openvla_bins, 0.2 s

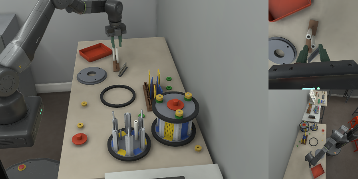R -102 -257 1677, 2 81 59, 93 -24 29, 30. Base. Camera 903, -2 -81 -59

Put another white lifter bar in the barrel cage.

128 139 136 128 128 128 70 128 128 128
